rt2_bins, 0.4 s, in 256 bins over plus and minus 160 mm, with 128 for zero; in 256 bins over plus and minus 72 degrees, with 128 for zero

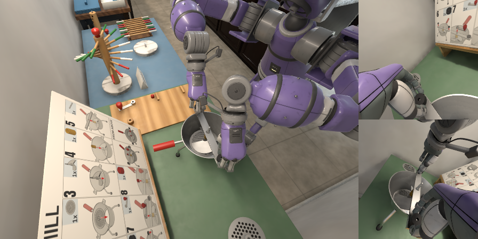R 518 -41 959, 0 0 -100, 59 80 0, 22, tips 15 27 124, 24 63 125, 6 64 125, -10 40 66. L 601 157 959, 0 0 -100, -59 -81 0, 22, tips 15 -28 124, 24 -65 125, 6 -65 125, -10 -40 66. Base. Camera 823 220 1448, -35 -44 -83, -78 63 0

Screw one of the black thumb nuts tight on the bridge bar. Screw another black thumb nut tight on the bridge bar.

0 128 128 128 128 128 65 242 129 133 127 128 127 128 128 125 127 128 128 124 128 128 128 128 128 65 241 129 123 127 128 130 128 128 131 127 128 129 124 128 128 128
